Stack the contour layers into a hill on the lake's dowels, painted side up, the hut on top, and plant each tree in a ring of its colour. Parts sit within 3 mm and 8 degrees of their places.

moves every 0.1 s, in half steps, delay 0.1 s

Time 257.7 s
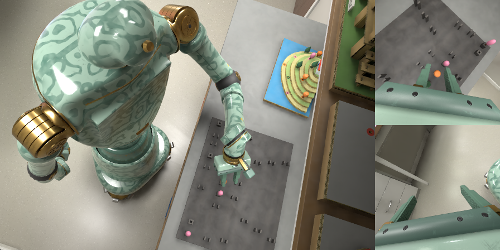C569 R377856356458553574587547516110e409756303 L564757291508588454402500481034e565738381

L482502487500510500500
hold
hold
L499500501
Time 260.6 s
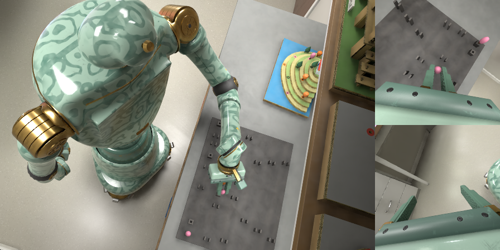C569 R377856356458553574587547516110e409756303 L562758286506588452401499486016e564738379

L540458534492490506500
L554464553492486509500
L568474577492482509500
L574482593495480509500e521490598
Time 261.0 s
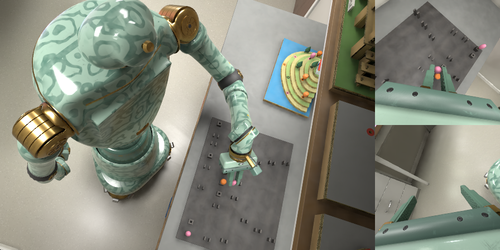C569 R377856356458553574587547516110e409756302 L575750299507585447404492475016e569736390

L575492605496482507500e513488607
L572500610498482509500e505484613
L570506616499480507500e499480616
L568506618502480504500e493472613
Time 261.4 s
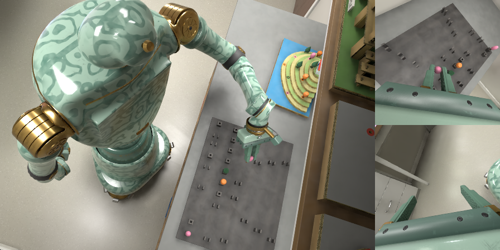C569 R377855356458553574587547516110e409756303 L588750320509584446408486463016e571733414

L566508618503480503500e487466608
L567508616503480503500e481462600
L567508616506478503500e478462591
L568508618507478501500e475460580
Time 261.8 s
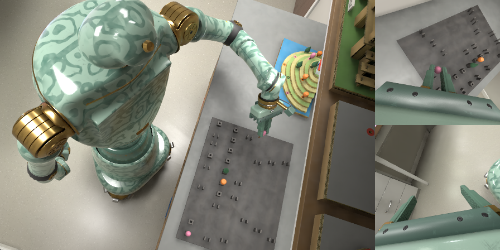C569 R377855356458553574587547516110e409756302 L603751345515585450415485450016e567726435

L567508619508476500500e473462570
L566510621511476500500e471468561
L563510623513476501500e469478548
L559508625513476501500e468488538
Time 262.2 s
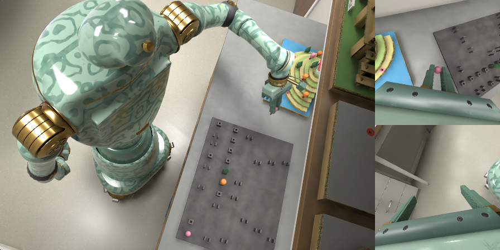C569 R377856356458553574587547516110e409756303 L616753370522588459424489436016e561719448

L552506627511476500500
L549504630510478498500
L545502631507478498500
L544500633507476498500
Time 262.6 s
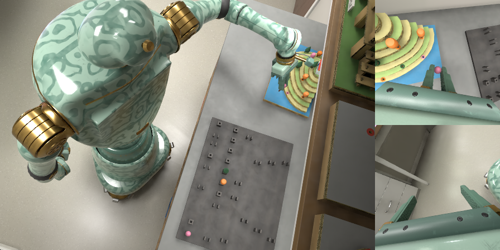C569 R377855356458553574587547516110e409756303 L627753397528590468435494424016e554718455

L544500636508474497500e474512511
L546500633507474495500
L553500620504474496500
L559500604503476494500
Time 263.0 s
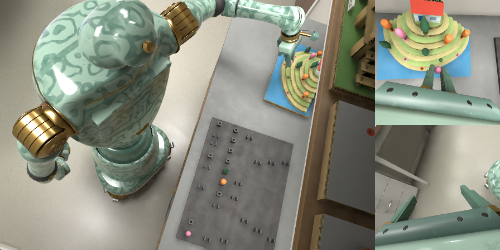C569 R377856356458553574587547516110e409756302 L637752423536590477449498414016e550720456

L558504581501480493500
L553510557500482492500
L538510535500486494500
L525508520498492496500
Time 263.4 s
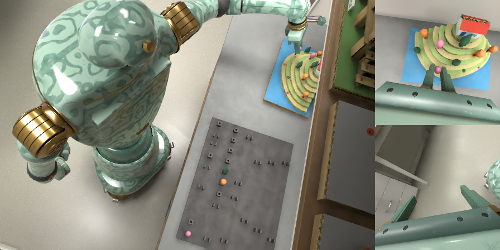C569 R377855356458553574587547516110e409756302 L648753437543588481460500408016e554718455

L512506508500496497500
L503504503
hold
hold
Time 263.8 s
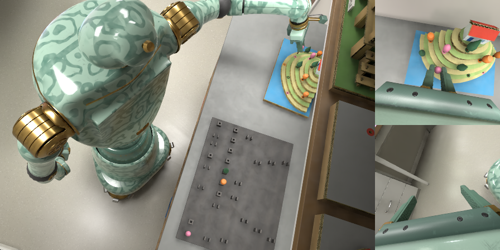C569 R377855356458553574587547516110e409756302 L649754437544588482461500408016e555719454

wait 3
L500504497502500504500
L500508497502500507500
L501516499503500508500
L500524500505500507500
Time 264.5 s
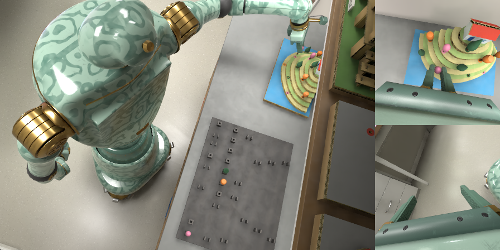C569 R377855356458553574587547516110e409756302 L649755437541590483461500408016e556717454

L500524500
L500518500
L500516500
L500514500
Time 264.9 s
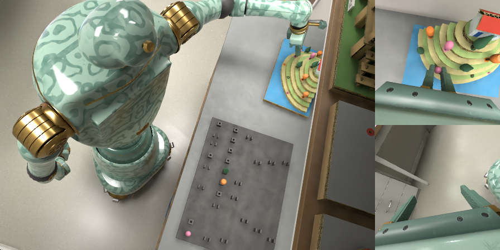C569 R377855356458553574587547516110e409756302 L649760437539591484461501408016e557718453

L500520500499500501497
L500520500
L499514501
hold
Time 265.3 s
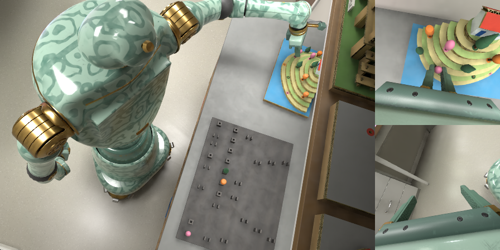C569 R377856356458553574587547516110e409756302 L649762437539590484461500408017e557719452

hold
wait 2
L499500501
L499492501
L500478500
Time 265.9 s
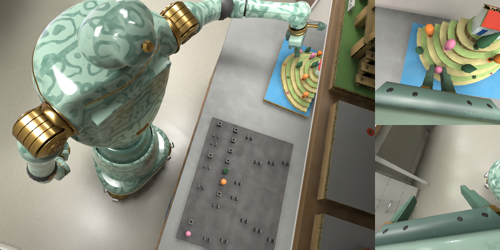C569 R377856356458553574587547516110e409756302 L649762437539591484461500408016e557718453

L499466499
L499468499
L499478499
L500488500
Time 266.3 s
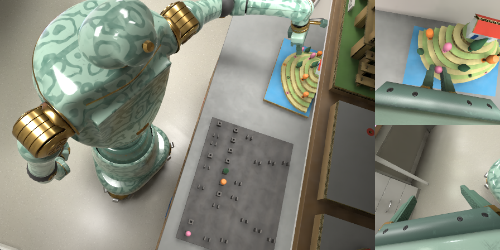C569 R377855356458553574587547516110e409756302 L649756437539591484461500408016e557716454

hold
hold
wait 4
L500500500498500496500
L499504501497500492500
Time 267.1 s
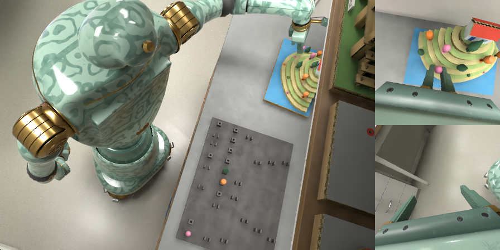C569 R377855356458553574587547516110e409756302 L649755437539591484461500408016e557716454

L499512501495500487500
L500520503495500485500
L501524501
L500524500
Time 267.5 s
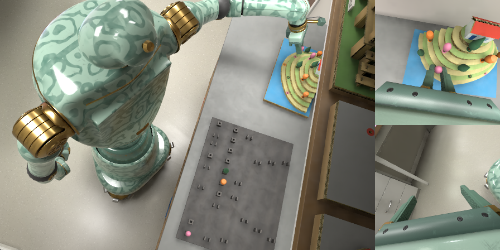C569 R377856356458553574587547516110e409756302 L649759437547586480461500408016e553722453

L500520500
L500518500
L500514500
L500512500
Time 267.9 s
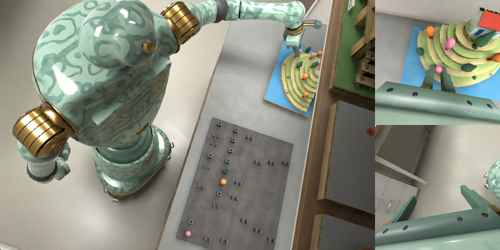C569 R377855356458553574587547516110e409756302 L649763437547586480461500408016e552724452

Le497510492
hold
hold
hold
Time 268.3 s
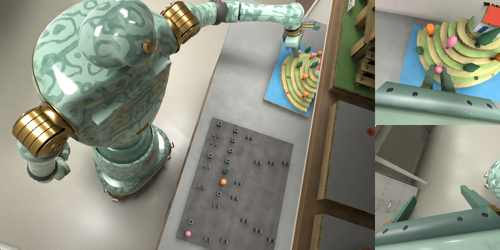C569 R377855356458553574587547516110e409756303 L649764437547586480461500408016e552725451

L500500500500500500507
hold
hold
hold
